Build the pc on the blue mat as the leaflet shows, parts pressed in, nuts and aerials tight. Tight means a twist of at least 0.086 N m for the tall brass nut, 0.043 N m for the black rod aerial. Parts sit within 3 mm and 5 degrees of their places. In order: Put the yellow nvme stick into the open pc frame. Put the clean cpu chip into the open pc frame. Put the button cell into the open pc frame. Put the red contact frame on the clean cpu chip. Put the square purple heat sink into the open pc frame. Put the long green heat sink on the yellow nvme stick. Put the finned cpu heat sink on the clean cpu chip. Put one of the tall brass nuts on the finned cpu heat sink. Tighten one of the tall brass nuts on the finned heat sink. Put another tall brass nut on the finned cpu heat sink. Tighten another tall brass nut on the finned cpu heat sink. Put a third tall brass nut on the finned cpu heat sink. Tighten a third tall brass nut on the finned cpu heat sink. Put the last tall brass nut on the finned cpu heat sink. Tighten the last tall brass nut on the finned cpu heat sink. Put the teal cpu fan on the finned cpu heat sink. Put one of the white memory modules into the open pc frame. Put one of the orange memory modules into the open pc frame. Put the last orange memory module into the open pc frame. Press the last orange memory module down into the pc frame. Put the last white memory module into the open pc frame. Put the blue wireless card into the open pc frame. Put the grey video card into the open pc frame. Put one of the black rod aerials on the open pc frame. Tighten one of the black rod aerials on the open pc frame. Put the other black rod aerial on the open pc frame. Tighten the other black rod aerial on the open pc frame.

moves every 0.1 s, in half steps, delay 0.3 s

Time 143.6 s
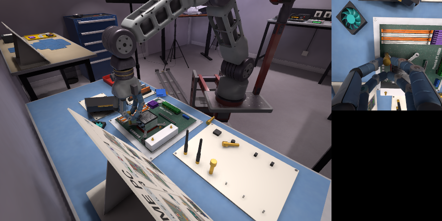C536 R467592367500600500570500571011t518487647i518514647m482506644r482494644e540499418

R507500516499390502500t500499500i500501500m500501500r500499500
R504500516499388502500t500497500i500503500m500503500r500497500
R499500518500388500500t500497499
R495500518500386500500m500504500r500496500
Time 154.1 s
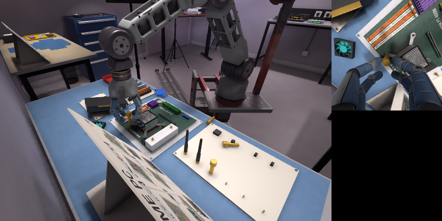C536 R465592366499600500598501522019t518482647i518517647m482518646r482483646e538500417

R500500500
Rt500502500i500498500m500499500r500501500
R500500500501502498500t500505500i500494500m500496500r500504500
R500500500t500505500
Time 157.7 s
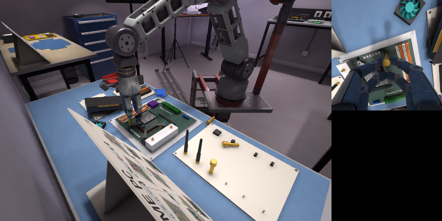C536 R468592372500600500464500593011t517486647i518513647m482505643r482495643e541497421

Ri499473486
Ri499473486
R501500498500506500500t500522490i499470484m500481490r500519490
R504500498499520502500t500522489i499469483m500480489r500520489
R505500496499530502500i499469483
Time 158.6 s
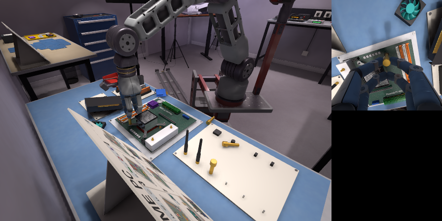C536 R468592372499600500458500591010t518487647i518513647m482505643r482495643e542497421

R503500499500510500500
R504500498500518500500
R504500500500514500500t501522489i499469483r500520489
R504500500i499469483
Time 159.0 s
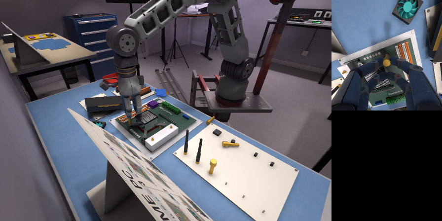C536 R468592372500600500461500592010t518487647i518513647m482505643r482495643e541497421

Ri499469483
Ri498469483
R500500500500500500500i498469483
Ri498469483
Ri498469483
Ri498469483
R500500500i498469483
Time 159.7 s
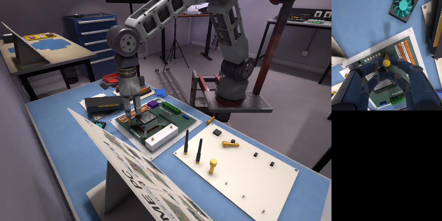C536 R468592372499600500468500595010t518487647i518513647m482505643r482495643e542497421

Ri498469483
Rr500519489
hold
Rt501521490i500470484m500483489r500517489
R502500501t501510496i500485494m500493496r500507496
Rt500499500i500499500m500503500r500497500
R503494502501502498500i500501500m500503500r500497500
R504484500m500503500r500497500
R503476499t500500499i500500499
R500472500t500499499i500500499m500502500r500498500
R500480500t500495500i500505499m500506501r500494501
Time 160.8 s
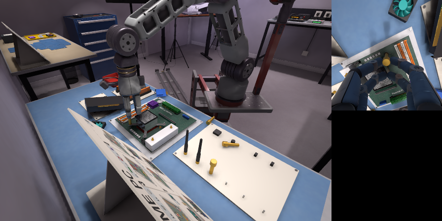C536 R468591372500600500469500595015t518484647i518515648m482508643r482492643e542496421

Rt500494500i500507500m500510502r500490502
Ri500505500m500509503r500490503
Rt501498500m500507502
Ri500501500r500496501
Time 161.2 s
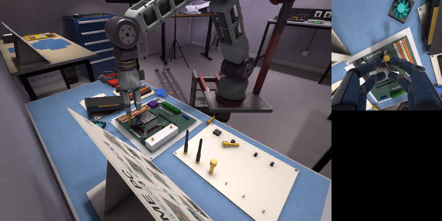C536 R468586372500600500469500595019t518482646i518517646m482512643r482488644e543495421

R515494495500502500500i500501500m500503501r500497501
R542484487499506497500t500499500
R573482477499508497500i500501500
R593492470500510496500
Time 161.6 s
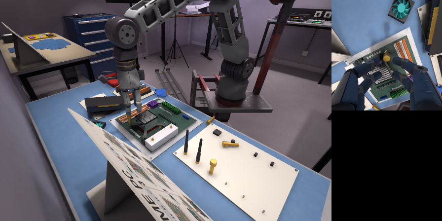C536 R468586372500600500469500595026t519479646i518521647m482520646r482480646e543495421

R607498466501512494500
R613500463501512494500
R616500462499512495500
R615500464499512493500
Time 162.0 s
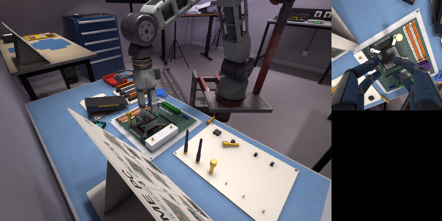C536 R485584367502600500475501597028t518478646i518522647m482522646r482478647e551491422

R615498464501512494500
R616500462501510494500
R616500462499508493500
R615500464499508493500
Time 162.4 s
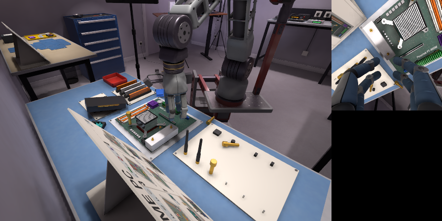C536 R510584359506600500484501599028t518478646i518522647m482522647r482478647e563486423

R615502464501510494500
R615504464501510494500
R595526471501512494500
R564554481501518494500
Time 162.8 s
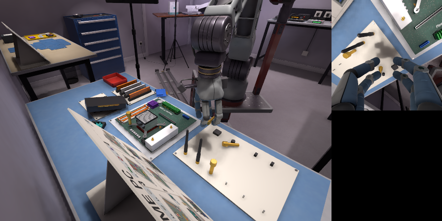C536 R535584351509600500491501600028t518478646i518522647m482522647r482478647e573483423

R535568488500516496500
R517560494499508497500
R508540498
hold
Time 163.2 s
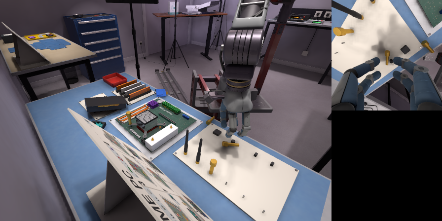C536 R552592345513599500502500600028t518478646i518522647m482522647r482478647e578483421

R500502500500500500500
hold
hold
hold
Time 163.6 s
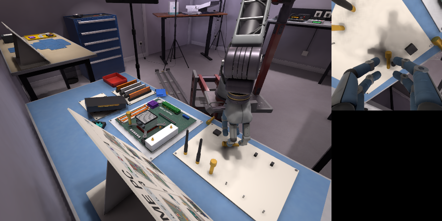C536 R554599344514599499504500600028t518478646i518522647m482522647r482478647e577485417

hold
R494506503500500479500
R490514506500500459500
R486518504497500448500
R487518502497498445500
R487516502497498452500
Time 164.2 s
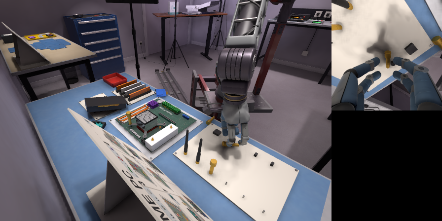C536 R553600345523597499504500600028t518478646i518522647m482522647r482478647e575486416

R492512502499500465500
R496504502499500481500
R497502501499500493500
hold
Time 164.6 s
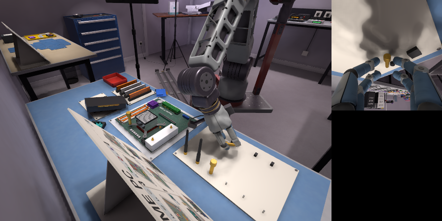C536 R552602345556583498503500600028t518478646i518522647m482522647r482478647e561493408

hold
R502504501
R502508501
R500510500
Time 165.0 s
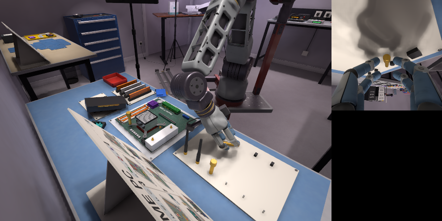C536 R552603346561579498503500600028t518478646i518522647m482522647r482478647e558495406

R500512500
R500512500
R500500500
hold
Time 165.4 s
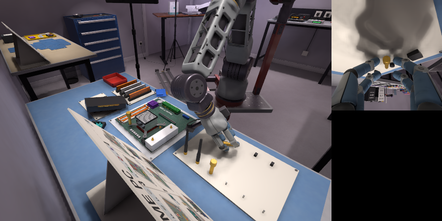C536 R552604346561579498503500600028t518478646i518522647m482522647r482478647e558496406

hold
hold
hold
hold
Rt500501500i500499500m500498500r500502500
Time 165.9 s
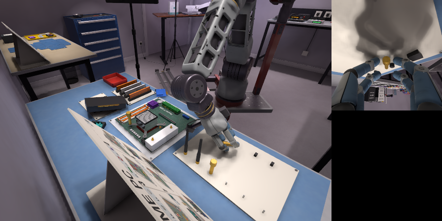C536 R552604346561579498503500600028t518478646i518522646m482522647r482478647e557496406

Rt500505500i500495500m500495500r500505500
Rt500508500i500492500m500492500r500509500
Rt500510500i500490500m500495500r500505500
R501500498t500505500i500495500m500495500r500505500
Rt500500499i500499500m500499500r500502500
Rt500504497i500492496m500493497r500508497
Rt500509496i500485493m500487494r500514494
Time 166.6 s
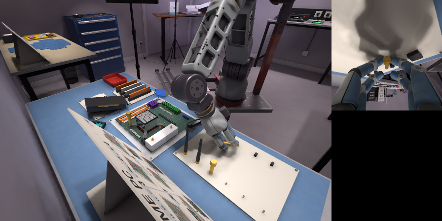C536 R552604346561580498503500600014t518486647i518516647m482515647r482485647e557496406

Rt500511496i500484494m500486494r500514494
Rt500506498i500492497m500497499r500503499
Rt500505498i500494498m500500501r500499500
Ri500493498
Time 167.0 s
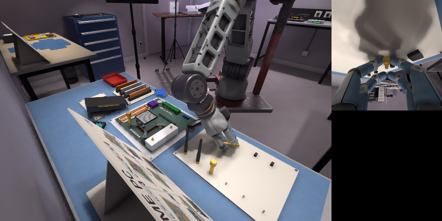C536 R552604346561579498503500600012t518486646i518514646m482507643r482494644e558496406

hold
R497496501t500505499
R493470505
R484440507
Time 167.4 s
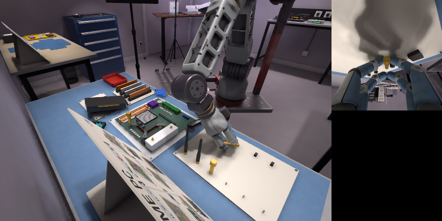C536 R552604346561579498503500600013t518486646i518515646m482508644r482493644e558496406

R476414514
R463408520t500505498i500491497m500499499r500502500
R437430533t500507497i500490496m500497498r500504499
R412466549501498498500t500508496i500488495m500495497r500506497
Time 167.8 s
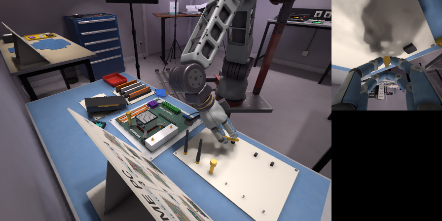C536 R550596347561580498503500600013t518486647i518515646m482507644r482493644e559494409

R402490555494492499500t500509496i500486494m500494497r500507497
R405498554484482500500t500510495i500484493m500492496r500508496
R419500546466460499500t500511495i500483493m500491496r500509496
R430502538448440498500t500509496i500486494m500493497r500506497
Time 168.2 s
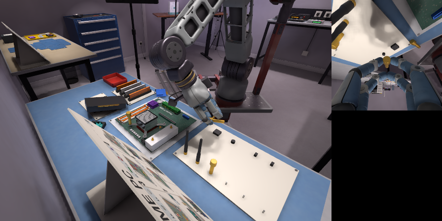C536 R535584355561579498502501600012t518486646i518515646m482507643r482494643e557491416

R436502535437432501500t500508497i500488495m500495498r500504498
R438502536435430502500t500509496i500486494m500494497r500506497
R439500534432430503500t500511495i500484493m500492496r500508496
R439502534432430503500i500483493m500491496r500509496
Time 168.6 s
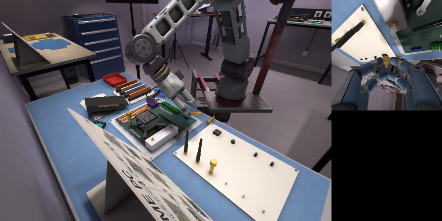C536 R518583365563578495470530591012t518487646i518514646m482506643r482494643e547494419

R439500534433432505500
R439502534432432507500
R439500534431432509500
R442502534431434509500
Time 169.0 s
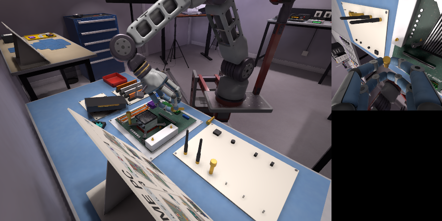C536 R505583372566575490434563541011t518487646i518514646m482506643r482495643e539498422

R442500534431434509500
R442502534430434510500
R443504532429436512500
R448508530430438513500
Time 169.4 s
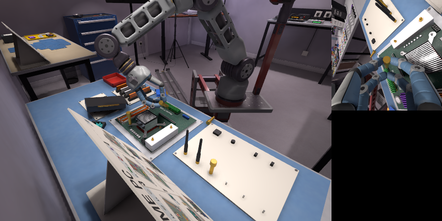C536 R492584379568572484427563472011t518487646i518514646m482506643r482495643e530503425

R459518523435442513500
R472528516443450511500
R482536511460466509500
R489534507475480507500
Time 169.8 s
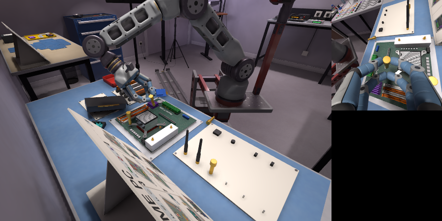C536 R481585386570569480450527418011t518487646i518514646m482506643r482495643e521510428

R494520503489490503500t500509496i500486494m500494497r500506497
R498506499t500505498i500491497m500499500r500501500
Rt500504499i500493498m500501501r500499501
hold
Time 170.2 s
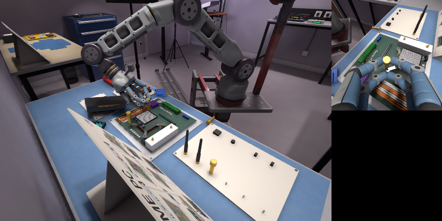C536 R477592388571567478470501405011t518487646i518514646m482506643r482495643e516515429

hold
Rm500499499r500501499
hold
hold
